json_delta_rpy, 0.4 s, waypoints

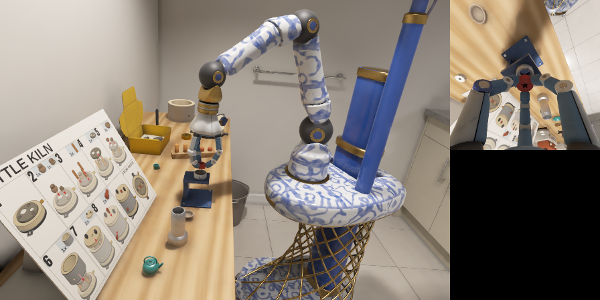R 477 16 979, 10 7 -99, -6 100 6, 24, tips 0 -20 146, 17 10 146, -18 10 146. Base. Camera 743 761 1368, -38 -83 -40, -92 38 8

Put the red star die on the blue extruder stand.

{"arm": {"position": {"x": -2.1, "y": -0.9, "z": -17.2}, "rotation": {"roll": 0.4, "pitch": -0.3, "yaw": -0.1}, "grip": 0.07, "thumb": {"thumb_x": 0.0, "thumb_y": 8.9, "thumb_z": -4.0}, "index": {"index_x": -13.6, "index_y": -6.4, "index_z": -6.8}, "middle": {"middle_x": 14.0, "middle_y": -7.3, "middle_z": -6.7}}, "base": {"forward": 0.1, "left": 0.0, "turn_left": 0.0}}
